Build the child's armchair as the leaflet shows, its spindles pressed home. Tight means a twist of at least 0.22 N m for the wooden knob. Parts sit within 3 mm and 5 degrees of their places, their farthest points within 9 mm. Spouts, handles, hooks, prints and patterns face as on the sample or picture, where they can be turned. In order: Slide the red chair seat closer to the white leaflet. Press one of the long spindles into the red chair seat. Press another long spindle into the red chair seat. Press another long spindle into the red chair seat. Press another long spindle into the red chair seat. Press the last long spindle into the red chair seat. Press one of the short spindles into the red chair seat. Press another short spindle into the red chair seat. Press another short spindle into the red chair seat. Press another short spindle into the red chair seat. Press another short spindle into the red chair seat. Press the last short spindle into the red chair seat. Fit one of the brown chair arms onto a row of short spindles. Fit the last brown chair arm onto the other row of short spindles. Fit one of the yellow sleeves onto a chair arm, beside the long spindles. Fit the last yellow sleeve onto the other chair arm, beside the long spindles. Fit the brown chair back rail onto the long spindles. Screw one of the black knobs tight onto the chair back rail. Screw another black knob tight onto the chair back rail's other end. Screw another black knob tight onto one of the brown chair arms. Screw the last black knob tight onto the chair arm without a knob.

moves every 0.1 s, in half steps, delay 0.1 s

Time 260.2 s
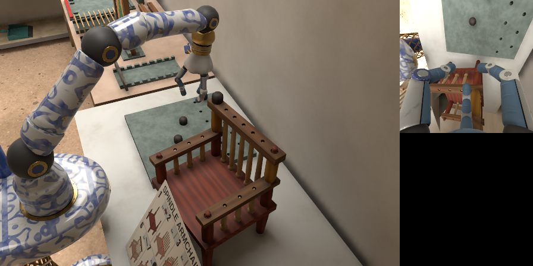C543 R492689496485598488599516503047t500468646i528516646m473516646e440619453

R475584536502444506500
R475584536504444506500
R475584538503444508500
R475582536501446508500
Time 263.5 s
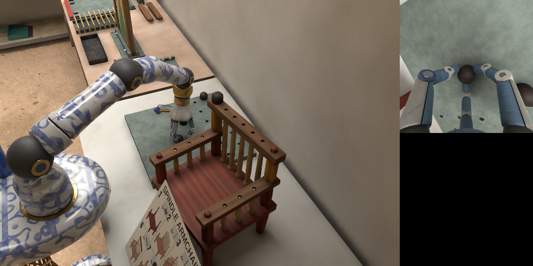C543 R477755516490597476538526589032t500475647i521512647m480511646e445653473

R500498500t500507498i491495497m506497497
R500492500t500506498i491494497m508496497
R500482498t500506498
R501466492500496500500i492494496
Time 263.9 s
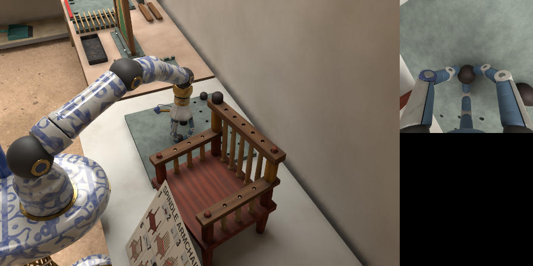C543 R477754516490597476538526589029t500477646i520512647m480511646e445651473

R501448482500492500500
R505432462500484500500
R508422444502476502500
R511416431502472502500t500507497i490494495m508496496
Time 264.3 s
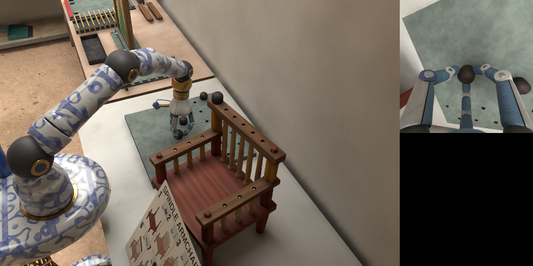C543 R478739508493597476527525593029t500477646i520511646m480511646e444636466

R512412421500468500500t500509497i489494495m510495496
R512412417500464500500t500510496i488493494m511494495
R512412417500464502500
R514410417500466502500
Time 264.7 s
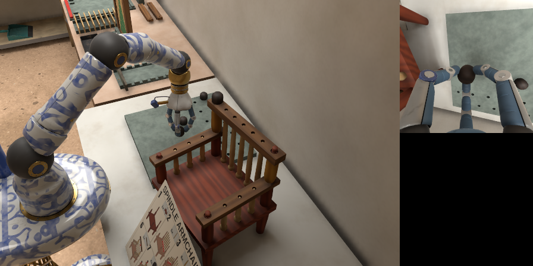C543 R481722492499597476505524597028t500478646i519512646m480511646e439617450

R514410417498466502500
R512412417498464502500
R514412417500464502500
R522416417500464502500
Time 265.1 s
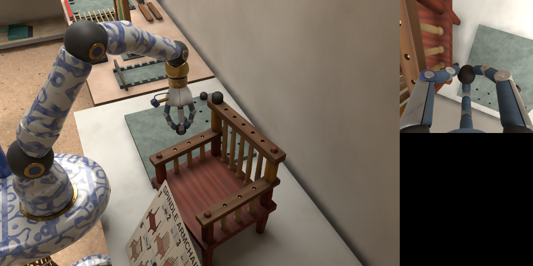C543 R483703474505597477479524595028t500478646i519512646m480511646e430603434

R532420418500462500500
R546426421500458500500
R556430422500456502500
R562434420502456502500
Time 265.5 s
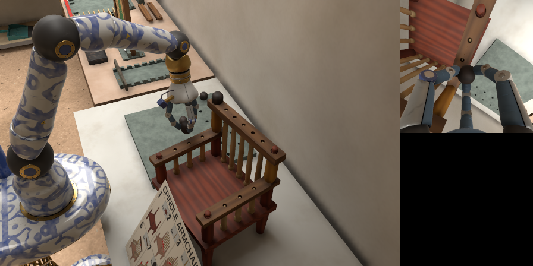C543 R493683454512597481447522582028t500478646i519512646m480511646e422597423

R566436421502456500500
R573444427500460500500
R581450434500466500500
R593460438500472498500
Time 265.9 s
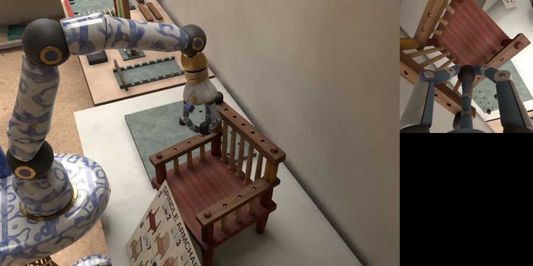C543 R509670437516598486425521563028t500478646i519512646m480511646e425598417

R598466441500478498500
R602470443500482498500
R602474445500482498500m511495495
R596478451500484498500
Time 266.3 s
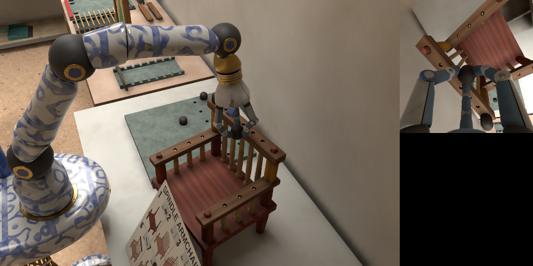C543 R529664426518598489417521552028t500478646i519512646m480511646e442607413

R585484458500486498500
R562494470500490498500
R537500483500494498500
R517502493
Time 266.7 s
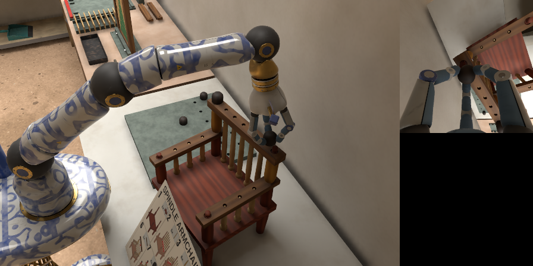C543 R545661417519598492412521543028t500478646i519512646m481511646e456621413

R506504498
R502504500498500500500
hold
hold
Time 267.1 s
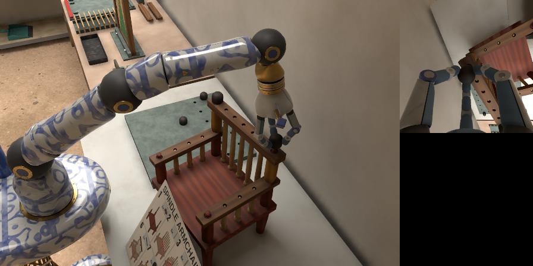C543 R546662417519598491412521543028t500478646i519512646m481511646e457623413

hold
R500502502500500498500
R500508502498500498500
R500510500498500498500
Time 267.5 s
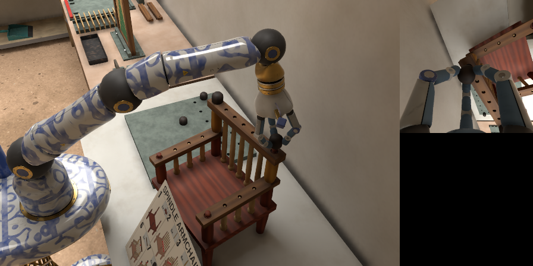C543 R546662417520598491412522543028t500478646i519512646m481511646e456621413

R500510500498500498500
R500510500
R500510500
R500508500
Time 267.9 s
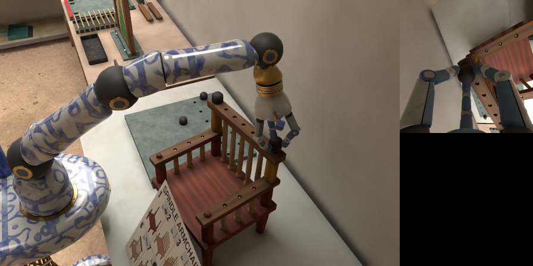C543 R546664417521597489413524543028t500478646i519512646m481511646e455620413

hold
hold
R500502500500514500500
R500502500500530500500
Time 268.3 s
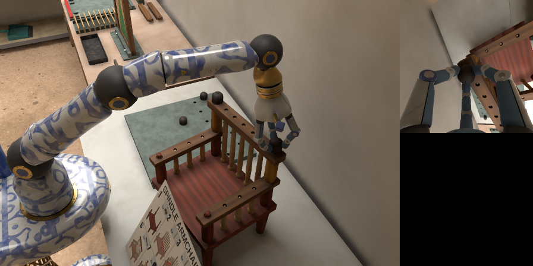C543 R547665417521597489413524544028t500478646i519511646m481511646e455620413

R500502500500536500500
R500502500500538500500
R500502500500538502500t499509497i488494495m511495495
R500502500500536502500
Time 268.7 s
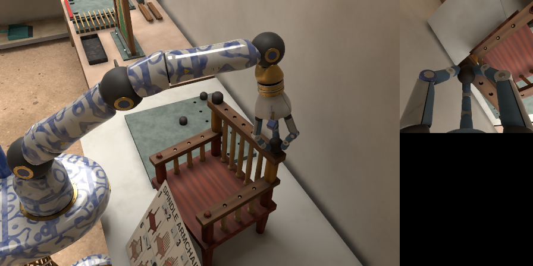C543 R547665417518597484429524566028t500478646i519511646m480511646e459625417

R500502500500536500500
R500502500498538500500t499506497i491496496m509496496
R500502500500534502500t500502499i497498499m503499499e538578525
R498504502500520500500t500499500i501500500m500499500e531556516
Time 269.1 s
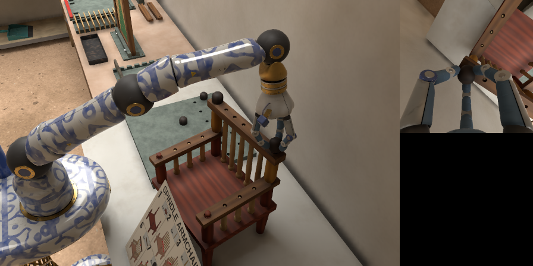C543 R547665417512597480449524583029t500478646i519512646m480512646e465636421

R498504500500508500500t500499500m499500500
Rt500498500i501501500m498501500
R500500500t500498500i502502500m499501500
Rt500494500i505503500m496503500
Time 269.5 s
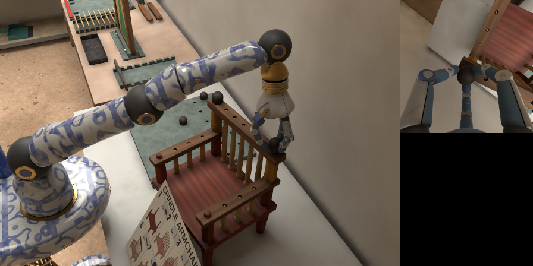C543 R547666417511597479455523586033t500475646i521512646m478513646e466639422

Rt500494500i506503500m494503500
Rm496502500
Rt500500501i501500500m500500501
R502498498506500498500t500501500m501499500e487468485
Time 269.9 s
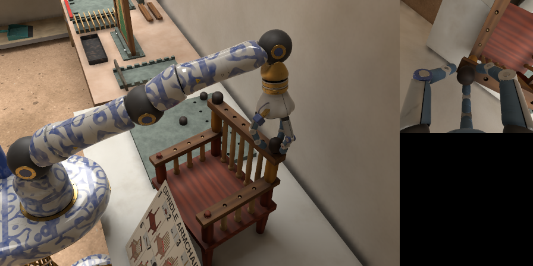C543 R546666417511597479454523586045t500469646i526515646m473516646e466639422

R500498498514498497500m501499500
R496496496518498495500
R498496500520498495500
R500496500520498495500
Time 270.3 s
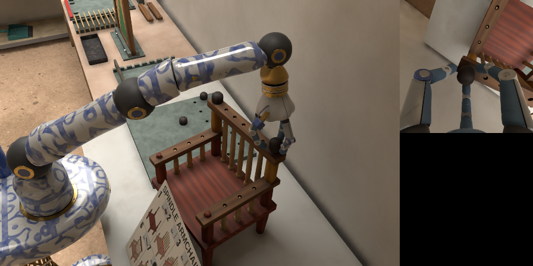C543 R546665417514599490454515587043t500470646i525514646m474515646e461628415

R500496498518500495500
R498496498510500497500
R500498500
hold
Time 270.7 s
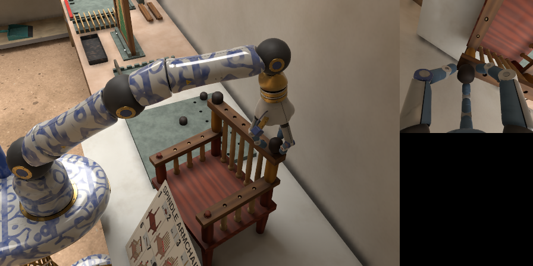C543 R546665417516599500454508588043t500470646i525514646m474515646e458624411

Rt500502500i498499500m502499500
Rt500505500i496498500m504498500
Rm504498500
Rt500505500i496498500m504498500
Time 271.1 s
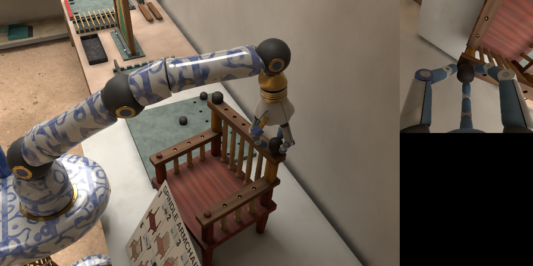C543 R546665417516599500454508588037t500474646i523513646m477513646e458624411

Rt500502500i496498500m504498500
Rt500499500m504498500
Ri496498500m501499500
Rt500505498i497498498m504498498
Rt500509497i492496496m509495496
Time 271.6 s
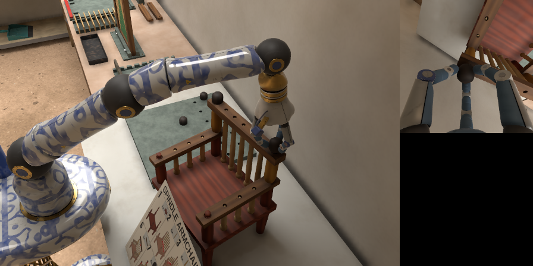C543 R546665417516599500454508588029t500476646i519511646m481511646e458624411

Ri492496496
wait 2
R500500500508546501500i491495496m509495496
R500500500514590501500t500508497
R500500500516604501500i490495496m509494496
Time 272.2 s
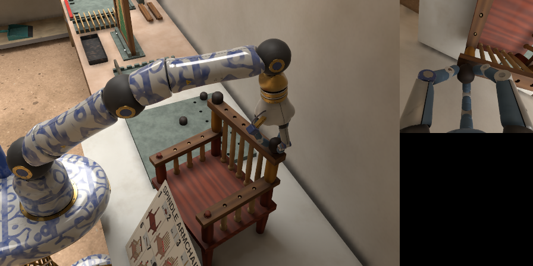C543 R547665417516599500496501600029t500477646i519511646m481512646e459625412

R500500500516606499500t500509497i489494495m511493495
R498500502516608499500i488494495m511492494
R498498502518606501500
R500498500518606501500m512492494
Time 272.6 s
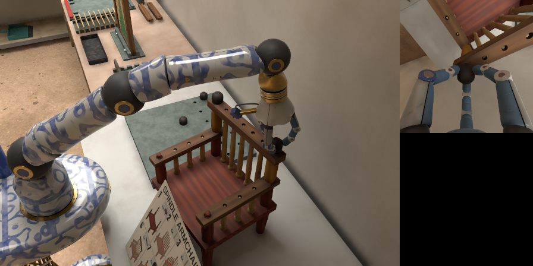C543 R547665417516599500562490578028t500477646i519511646m481512646e458624413

R500498500518606499500
R498500502516606499500
R498500502516606499500
R500500500518606499500
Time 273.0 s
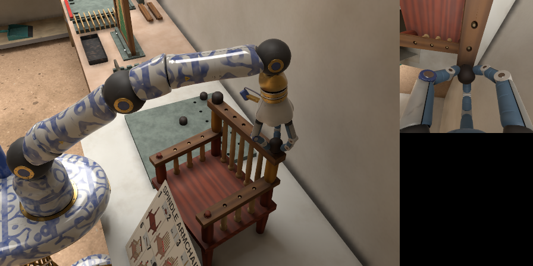C543 R547665417516599499599484506028t500478646i519512646m481513646e458624415

R500500500518606499500
R500500502518606501500i487494494m511491495
R500500502518606501500
R500500502516606499500
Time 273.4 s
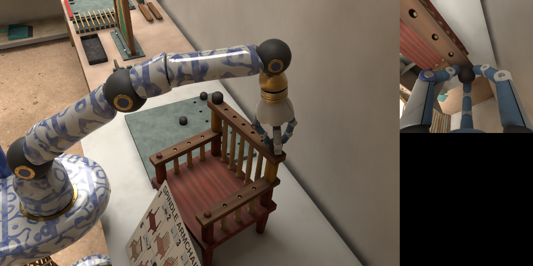C543 R547665417516599500571489431028t500478646i519511647m481513646e458625416

R500500502516606499500
R500500502518606499500
R500500502518606499500i486495493m511491495
R498500502516606499500
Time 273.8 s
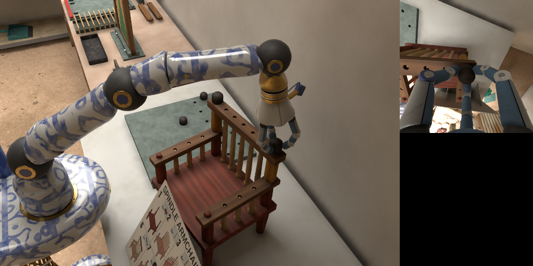C543 R547665417516599500498500400028t500478646i519511647m481512646e458624418

R500500502516606501500
R500500502518606499500i487496494m510492495
R500500502518606499500t500506498i490497496m508494497
R500500502516606499500t500502499i497499499m503498499
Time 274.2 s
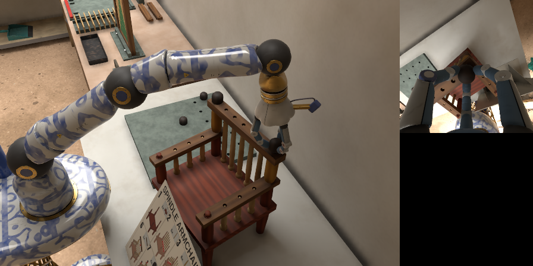C543 R546665417516599500426512434029t500477646i520512646m482511646e458625420

R500502502514592501500t500499500i501500500m500501500
R500502502504516500500t500499500m499501500
R500500500490434499500t500499500i501501500m498501500
R500498500484400499500t500498500i501501500m497501500
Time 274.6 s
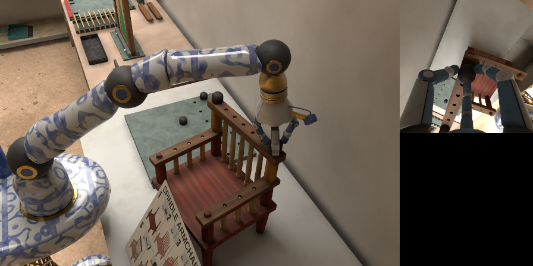C543 R547666417516599500418513445033t500476647i522513646m480513646e458624420

R500500500484394499500t500494500i504502500m495502500
R502500498484394501500i504502500m495502500
R500500498484394501500
R500500500484394499500m497501500
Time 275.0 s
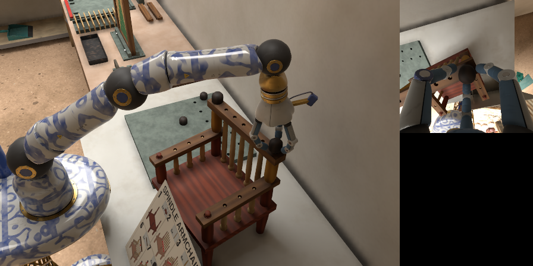C543 R547666417516599500484502401043t500470647i526515647m475515646e458625418

R498498500484394499500
R500498500484394499500
R502500500484394499500
R500500500484394499500
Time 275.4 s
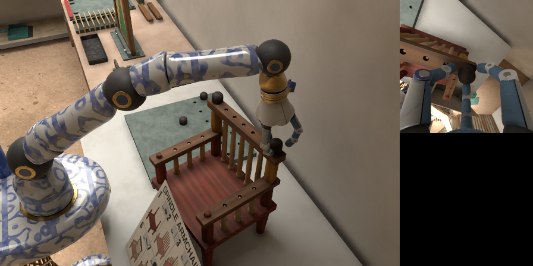C543 R547666417516599500561490421045t500470647i527516647m474515646e458624417

R498498498482394501500
R498498498482394501500
R500500500484394499500
R500500500484394499500
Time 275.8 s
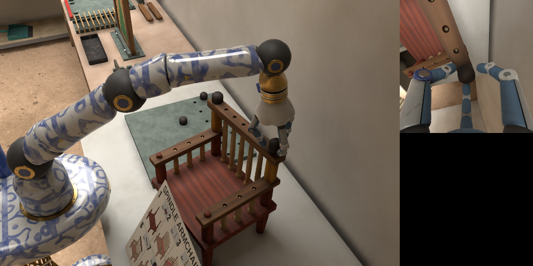C543 R547666417516599500598484493045t500470647i527516647m474515646e458624415

R500500500484394501500
R500500500484394501500
R500500500484394499500
R498500500484394499500
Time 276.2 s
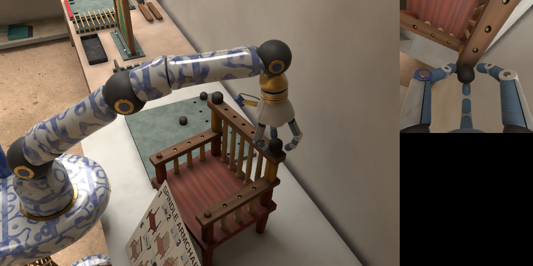C543 R547666417516599500572488568045t500470647i527516647m474515646e458624414

R500500500482394499500
R502500500482394499500
R500498500484394501500t500503500i498498500m502499500
R500498498484394501500t500502499i497498499
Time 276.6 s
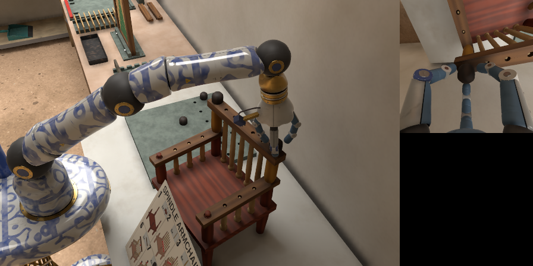C543 R547665417516599500499500600044t500470647i526515647m474515646e459625412

R500500498484394499500t500506498i492495497m507496498
R498500500484394499500t500500501i499500500m500500501
R498500500482394499500t500502500i497498499m503498499
R500500500482394499500t500499501i501501502m500500501
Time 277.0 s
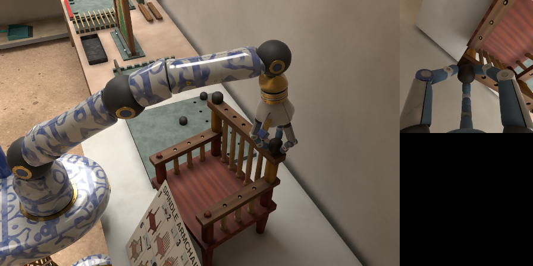C543 R547666417516599500420513558035t500474646i522513645m478513646e458625411

R500498500486402499500t500504500i498499501m503498500
R500500500492438499500i498499501
Rt500504500i496497500m503498500
Rt500499500i496497500m499501500
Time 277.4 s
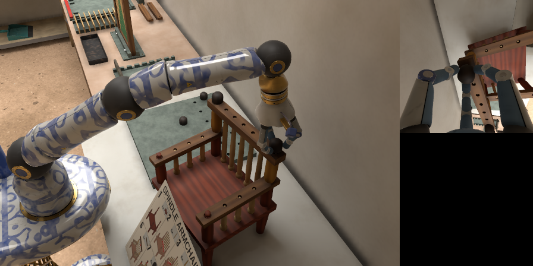C543 R547666417516599500404516524032t500476647i521512647m479512646e459625410

Rt500503499i496498498m503498499
R500500500500508500500t500507497i492496496m508496497
R502500500506546500500t500508497i492496496m509495497
R500498500514586501500
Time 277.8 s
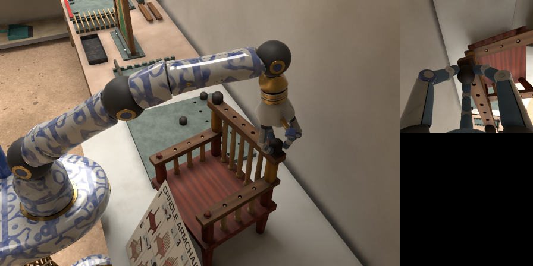C543 R547666417516599500413514547030t500477646i520511646m480513646e459625410

R500498500516602501500i491495496m507494497
R500500500516606501500t500507497i490494495m509493495
R500500502516606499500t500508497i488494495m510492495
R500500502516606499500i488494494m511491494
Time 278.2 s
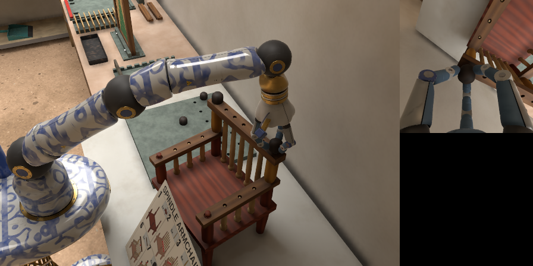C543 R547666417516599500465506594029t500478646i520511646m480512646e458624412

R500500500518606501500m510492495
R502500500518606501500
R502500500518608499500t500508497
R500500500516608499500
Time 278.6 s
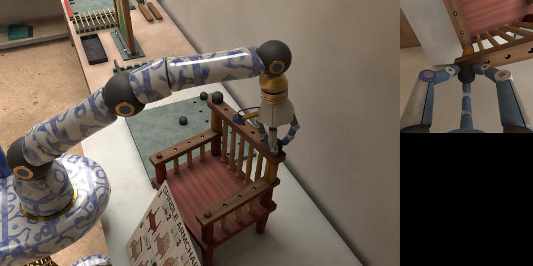C543 R547666417516599500545493589029t500478646i520511646m481512646e458624413

R500500500516606501500
R500498500518606501500
R500498500518606499500
R500500500516606499500
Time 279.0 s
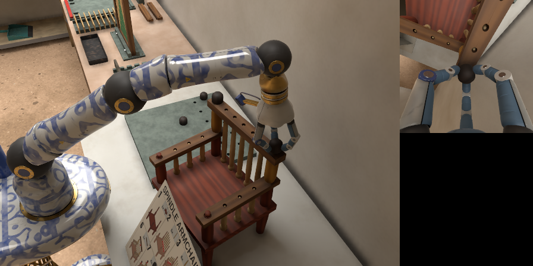C543 R547666417516599500595485527029t500478646i520511646m480511646e458624415

R500500500516606499500
R502500500518606499500
R502500500518606499500
R500502500518606501500
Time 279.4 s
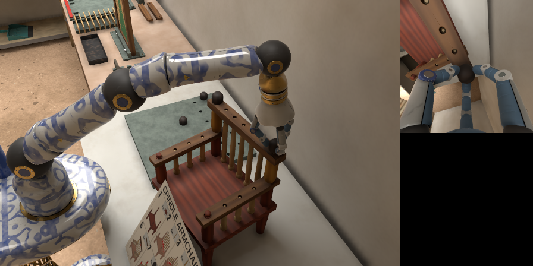C543 R547666417516599500584486447029t500477646i520511646m481511646e458624416

R500502500518606501500
R502502500516606499500
R500500500516608499500
R500500500516608499500
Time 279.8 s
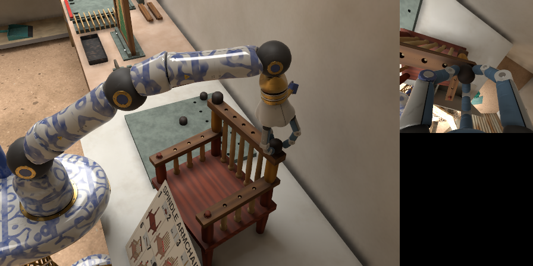C543 R547666417516599500518497402029t500477646i520511646m481511645e458624418

R502500500518606499500
R500500502518606499500
R500500502516606501500
R502500500516606501500t500507497i491497497m507495497
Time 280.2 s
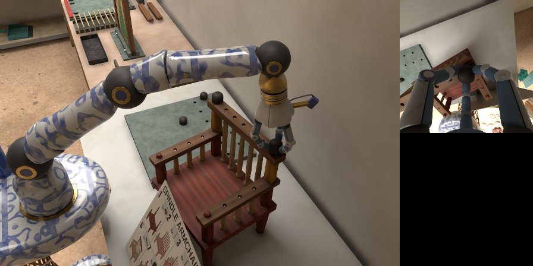C543 R547666417516599500441509420029t500477646i519510645m481511645e458625420

R502502500518606499500t500502499i497499499m502498499
R500502500514592499500t500499500i501500500m500500499
R500500502502516500500t500498500i501500500m499500500
R502500500490436499500t500498500i501501500m499500500
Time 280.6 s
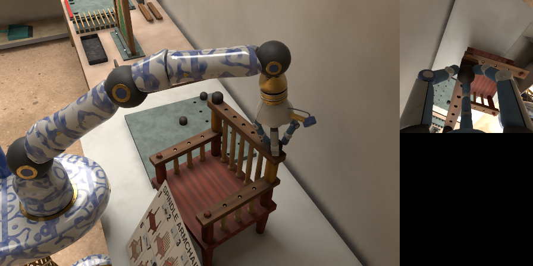C543 R547666417516599500409514461032t500476646i521512646m479512645e458625421

R500500498486400499500t500497500i501501500m498501500
R500500500484394499500t500495500i504502500m496503500
R500500500484394499500i504503500m496504500
R500500500484394501500m497502501
